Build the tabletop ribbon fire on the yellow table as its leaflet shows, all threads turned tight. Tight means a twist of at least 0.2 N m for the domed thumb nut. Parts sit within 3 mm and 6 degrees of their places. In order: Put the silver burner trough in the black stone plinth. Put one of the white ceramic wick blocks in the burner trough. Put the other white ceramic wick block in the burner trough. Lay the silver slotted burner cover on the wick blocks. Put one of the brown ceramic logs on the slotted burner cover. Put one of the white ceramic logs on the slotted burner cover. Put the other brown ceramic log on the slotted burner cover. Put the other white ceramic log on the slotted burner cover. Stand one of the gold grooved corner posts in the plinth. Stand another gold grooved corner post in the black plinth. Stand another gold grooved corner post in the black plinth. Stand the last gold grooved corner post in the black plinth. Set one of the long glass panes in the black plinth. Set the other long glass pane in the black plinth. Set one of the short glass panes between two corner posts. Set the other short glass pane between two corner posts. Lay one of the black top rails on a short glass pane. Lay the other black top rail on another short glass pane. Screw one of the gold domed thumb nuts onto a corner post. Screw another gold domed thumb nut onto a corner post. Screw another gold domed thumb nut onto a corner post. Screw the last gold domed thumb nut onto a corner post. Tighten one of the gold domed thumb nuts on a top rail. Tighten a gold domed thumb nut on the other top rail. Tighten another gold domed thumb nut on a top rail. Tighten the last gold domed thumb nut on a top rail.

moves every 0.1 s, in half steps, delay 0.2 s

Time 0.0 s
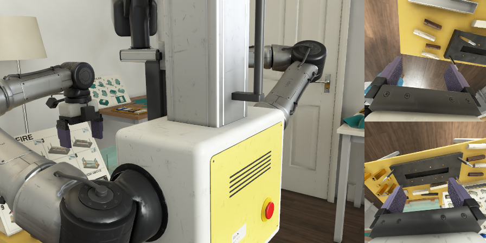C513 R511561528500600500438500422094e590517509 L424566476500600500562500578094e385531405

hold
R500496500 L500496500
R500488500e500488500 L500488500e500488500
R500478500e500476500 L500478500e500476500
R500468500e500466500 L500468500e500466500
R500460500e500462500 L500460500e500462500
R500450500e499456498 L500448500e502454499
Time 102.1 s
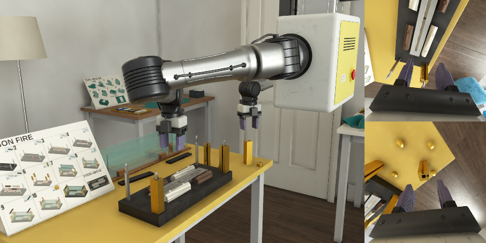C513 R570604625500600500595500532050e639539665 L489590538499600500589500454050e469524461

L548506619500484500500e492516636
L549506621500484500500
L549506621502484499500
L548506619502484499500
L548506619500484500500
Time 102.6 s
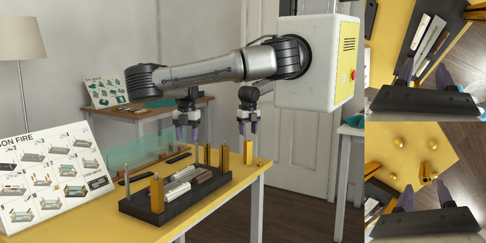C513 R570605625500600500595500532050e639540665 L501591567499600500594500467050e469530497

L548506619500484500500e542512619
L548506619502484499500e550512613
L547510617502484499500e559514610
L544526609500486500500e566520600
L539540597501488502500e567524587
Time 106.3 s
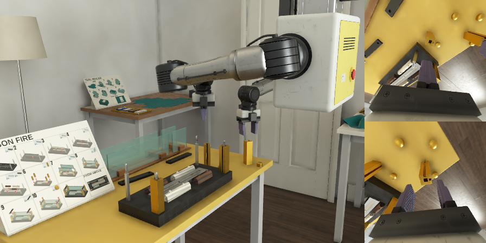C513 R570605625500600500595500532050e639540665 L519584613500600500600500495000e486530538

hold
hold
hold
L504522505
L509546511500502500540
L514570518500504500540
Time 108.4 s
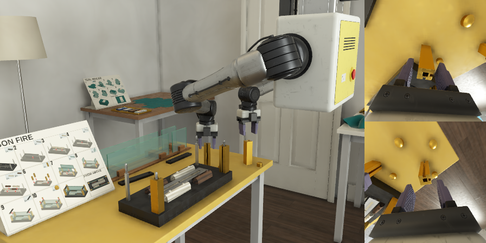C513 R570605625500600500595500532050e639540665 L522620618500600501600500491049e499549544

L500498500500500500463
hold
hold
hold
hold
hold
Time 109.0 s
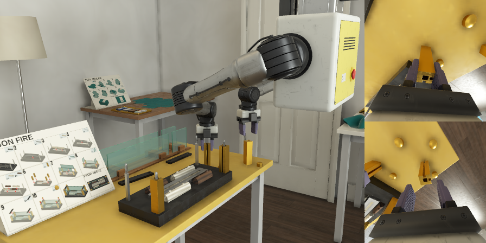C513 R570605625500600500595500532050e639540665 L522620618500600500600500491030e499549544

L500472500
L500440500
L496406500
L494386496500498500500
L488376488500496500500e460428487
L482374477500494500500
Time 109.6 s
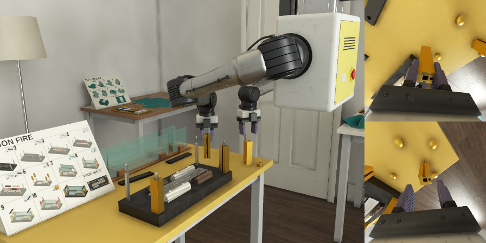C513 R570605625500600500595500532050e639540665 L522602618500600501600500491030e493540543

L470380460500488500500
L460388447500484500500
L447406431499480498500
L437424418497478499500e447458416
L428446407498474501500e448466403
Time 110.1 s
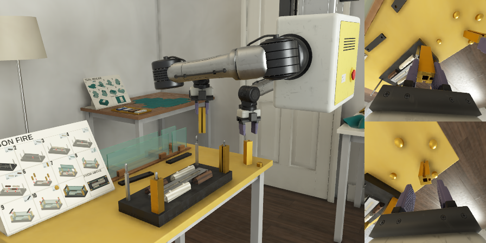C513 R570605625500600500595500532050e639540665 L511570604500600501600500505030e480524531

L424462402500472500500e452474392
L421482396499470498500
L419492395500470500500
L418502393498470501500
L421506395498470501500
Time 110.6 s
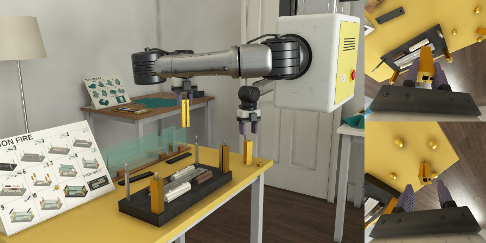C513 R570605625500600500595500532050e639540665 L491563577499600501595500531030e468519502

L421508395499470498500e494496379
L421508396500470500500
L421506396500470500500
L421508396500470500500
L421512396500470500500
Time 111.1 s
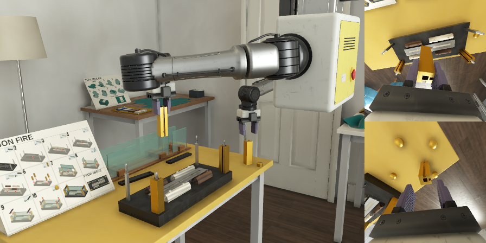C513 R570605625500600500595500532050e639540665 L469565549500600501583500556030e467519470

L422514398498472501500
L424518402498472501500e526492422
L429524409500474500500
L445530428500480500500
L465534452500486500500
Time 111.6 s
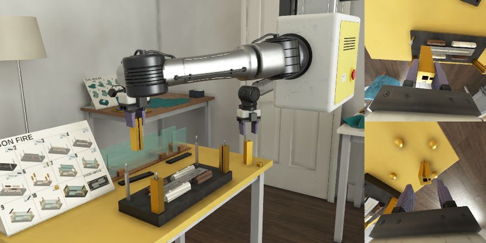C513 R570605625500600500595500532050e639540665 L451570525500600501567500574030e474518446

L483522479
hold
L500498500
hold
hold
L500502500
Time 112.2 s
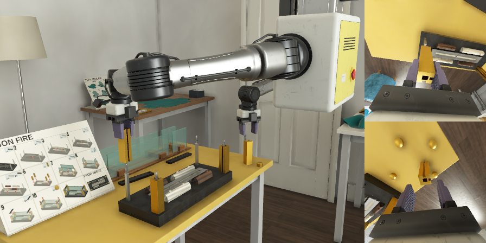C513 R570605625500600500595500532050e639540665 L446575518500600501562500578030e476520442

L501506502498498501500
L501510502
L500510500
L497510499
L498510501
L500510500
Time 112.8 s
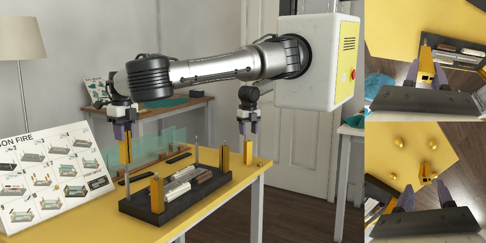C513 R570605625500600500595500532050e639540665 L446577518500600500562500579030e475520443

L500510500
L500510500
L500510500
L500510500
L500510500
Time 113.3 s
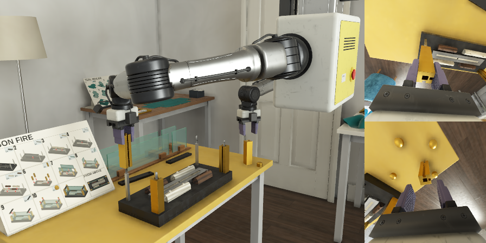C513 R570605625500600500595500532050e639540665 L446580518499600500562500579030e475522443

L500510500
L500510500
L500510500
L500510500
L500510500
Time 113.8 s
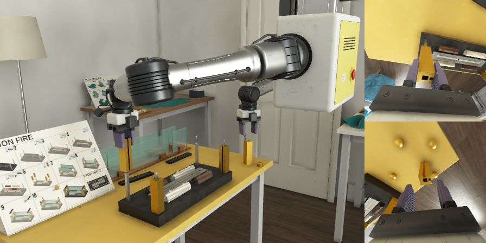C513 R570605625500600500595500532050e639540665 L446584518500600500562500579030e475523443

L498510501
L498510501
L500506500
hold
hold
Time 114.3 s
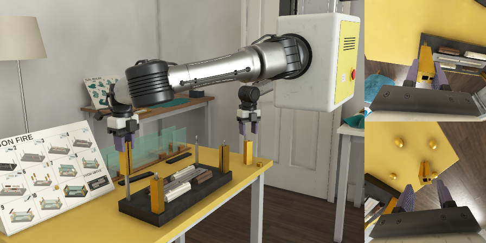C513 R570605625500600500595500532050e639540665 L446586518499600500562500579030e475524444

L500522500
L500548500
L502566499
L500570500e497520514
L500568500e497518514
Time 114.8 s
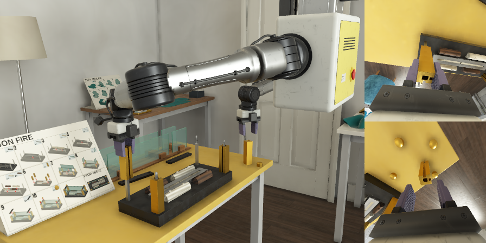C513 R570605625500600500595500532050e639540665 L446593518500600500562500579030e475527445

L500558500
L502542499
L500530500500500500514
L500516500
hold
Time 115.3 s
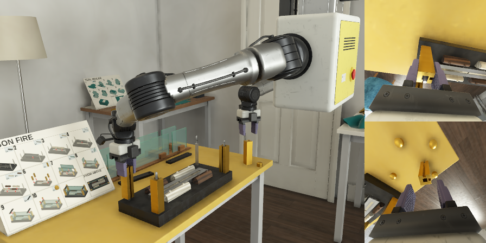C513 R570605625500600500595500532050e639540665 L446609518499600500562500579030e475532449

hold
hold
hold
hold
L503478497
L509452496
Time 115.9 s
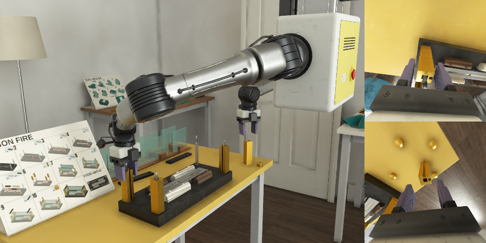C513 R570605625500600500595500532050e639540665 L446610518500600500562500579044e475532449

L522430491
L539416484
L555412477
L568414471
L578420469
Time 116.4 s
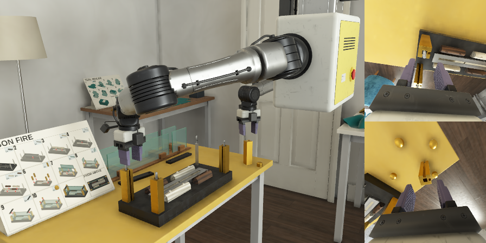C513 R570605625500600500595500532050e639540665 L454591515499600500562501579044e478525439

L582424468
L582432468
L577440467501500497500
L564454473
L548468480
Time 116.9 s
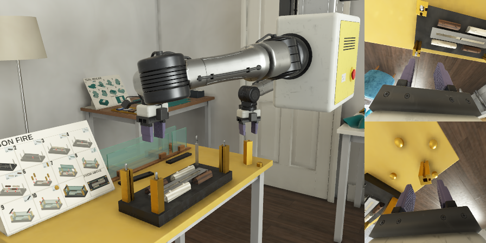C513 R570605625500600499595500532050e639540665 L477570505499600501562500579044e486518425

L527482491
hold
hold
hold
hold
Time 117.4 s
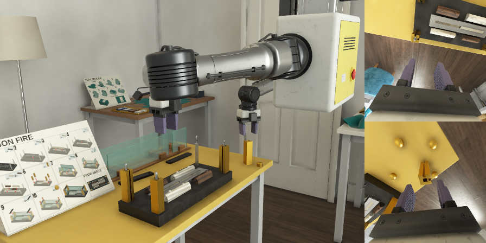C513 R570605625500600500595500532050e639540665 L481567503500600500562500579044e488516422

hold
hold
R502502499
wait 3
R500522500
R500546500
R499562498
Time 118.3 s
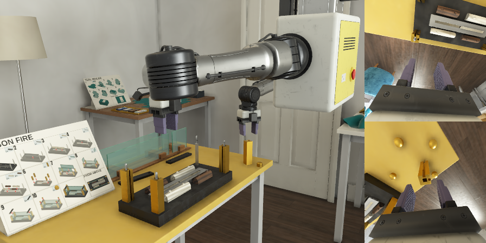C513 R570606625500600500595500532050e639541665 L481567504500600500562500579044e488516422

R497562499500500500460
R498544501503500501460
R501522502503500501460
R500508500
R500502500500500500460
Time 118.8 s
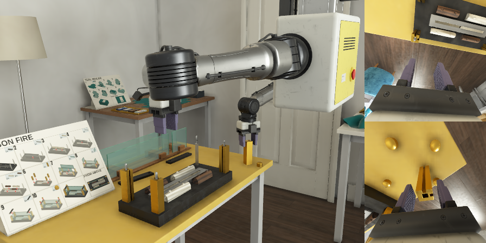C513 R570620625500600501595500532044e637547663 L481567503500600500562500579044e488516422

R500500500500500500465
hold
hold
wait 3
R495476498500508500500
R487452495500518500500
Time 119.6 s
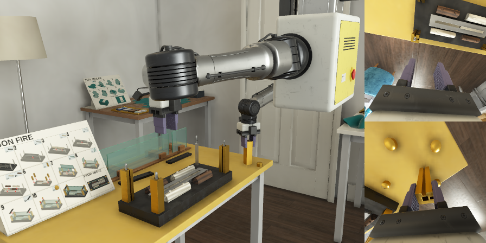C513 R570620625500600500595500532030e637547663 L481567503500600500562500579044e488516422

R469434489500534500500
R455428482498550501500
R447432477498560501500
R447440477500564500500
R447448477500564500500e439500495
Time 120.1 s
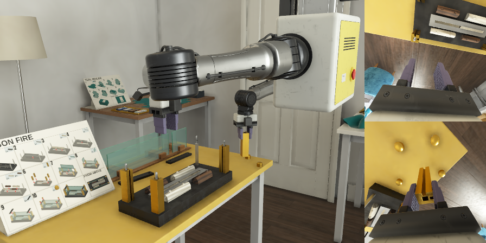C513 R562604621500600500600500496030e630545664 L481567503500600500562500579044e488516422

R445454478500566500500
R445456478500566500500
R447458477500566500500
R447460477500564500500
R445460478500564500500
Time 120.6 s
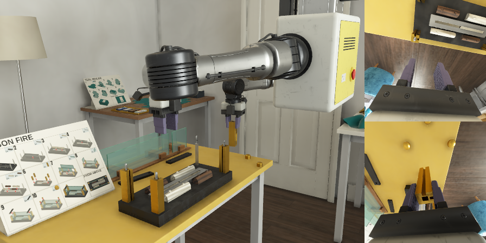C513 R548592615500600500583500444030e614546662 L481567504500600500562500579044e488516422

R444458476500566500500
R447458477500566500500
R447460477500566500500
R447460477500564500500e441478484
R447462477501564502500e440462486
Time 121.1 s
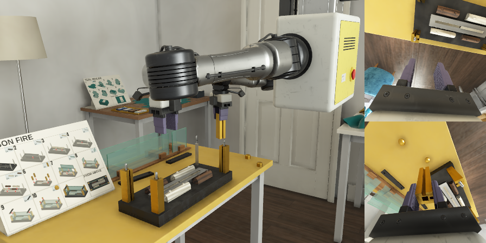C513 R534582609501600500536500407030e598547656 L481567503500600500562500579044e488516422

R445462478501566502500e443456487
R447466477500566500500e445462482
R447472477500564500500e449476476
R448482479500564500500e453490472
R452494479500560500500
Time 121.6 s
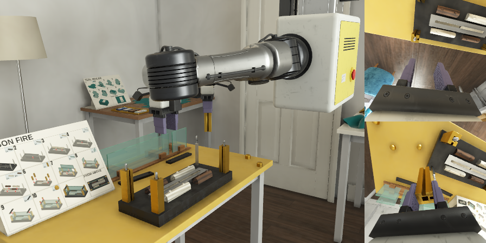C513 R518571602500600500470500405030e582538651 L481567504500600500562500579044e488516422

R465512484500544500500
R478526490500528500500
R490522496500514500500
hold
L500500500
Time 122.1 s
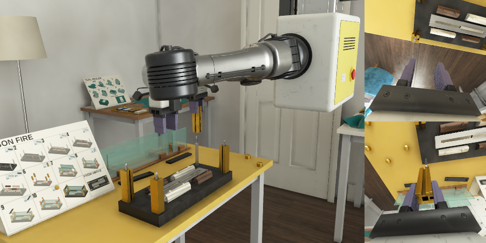C513 R510574599501600500438500421030e575540645 L481567503500600500562500579044e488516422

hold
hold
R500502500
R500506500499500503500
R500510500
R500510500
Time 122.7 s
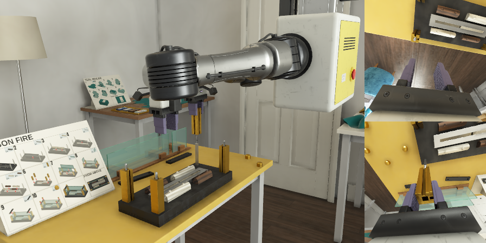C513 R509575599500600500438500421030e576541646 L481567503500600500562500579044e488516422

R500510500
R500510500
R500512500
R500510500
R500510500
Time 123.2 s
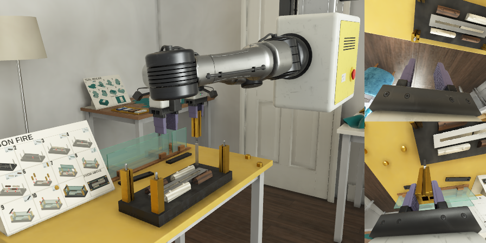C513 R509579599500600499438499422030e576542645 L482567503500600500562500579044e488516422

R500510500
R500510500
R498510501
R498510501
R500510500
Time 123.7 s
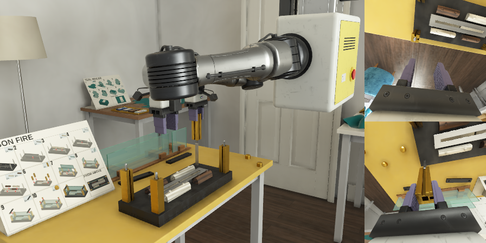C513 R510581599500600499438499422030e577544645 L482567503500600500562500579044e488516422

R500510500
R500510500
R500510500
R500510500
R500510500
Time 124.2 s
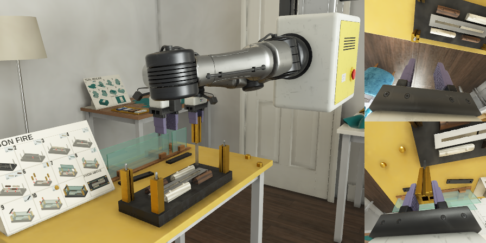C513 R509585599500600499438499421030e577546645 L481567503500600500562500579044e488516422

hold
hold
hold
R500522500
R500548500
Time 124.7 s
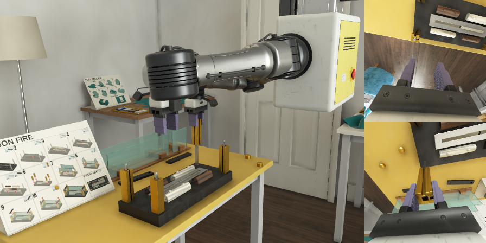C513 R509586599500600499438499422030e577546644 L482567503500600500562500579044e488516422

R500568500
R500570500e504526490
R500566500
R501556502
R500542500
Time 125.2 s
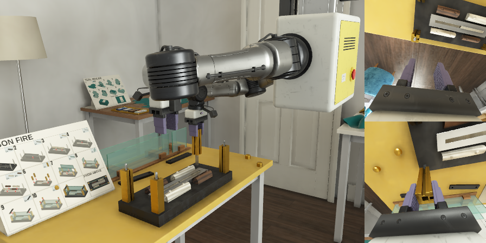C513 R509601599500600499438499421030e579553642 L482567503500600500562500579044e488516422

R500530500500500500514
R500516500
hold
hold
hold
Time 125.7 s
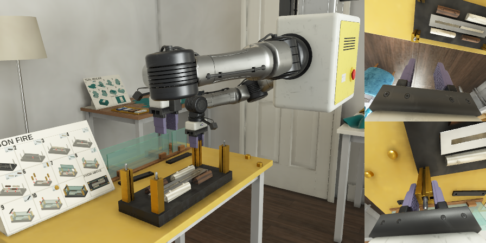C513 R509610599500600499438499421039e580557640 L481567503500600500562500579044e488516422

hold
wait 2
R500480500
R500458500
R499438503
R501430502
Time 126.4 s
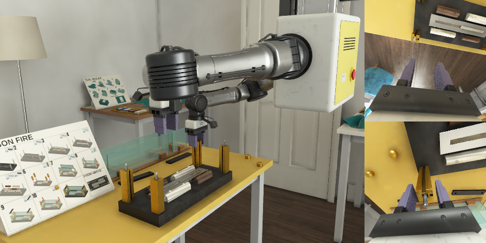C513 R509604599500600499438499422044e579555641 L481567503500600500562500579044e488516422

R500434500
R499450498e491472508
R499472498
hold
hold
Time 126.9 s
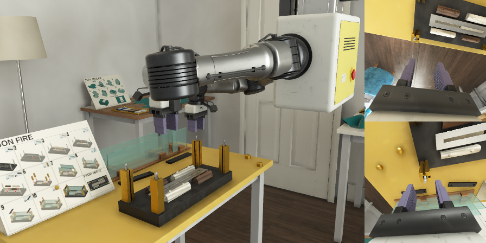C513 R509591599500600499438499421044e578548644 L481567503500600500562500579044e488516422

hold
hold
B500501506
B500503516
B500505529
B500507540
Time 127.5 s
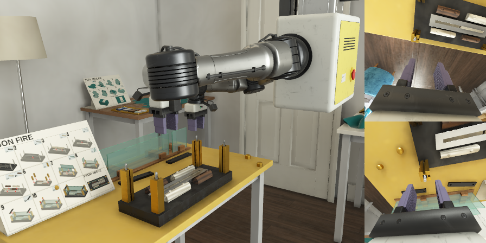C513 R508591598500600499439499421044e575548643 L482567502500600501561500579044e490516419

B501509550
B501510558
B501512566
B503513572
B504513576
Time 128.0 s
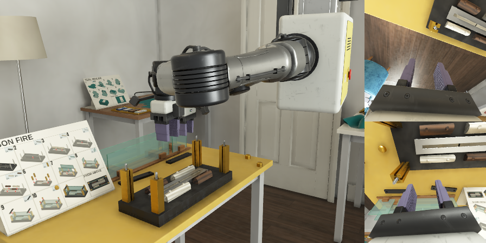C513 R494591576500600499454499411044e549548631 L484567477500600501546500589044e509516395

B503513577
B504513577
B506513576
B506512573
B506511568
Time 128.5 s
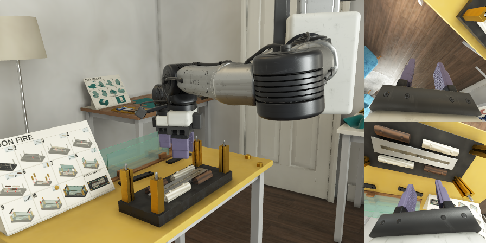C513 R477591533500600499484499401044e514548606 L498567436500600500516500599044e544516368

B506509561
B505507552
B504506542
B504504532
B503502521
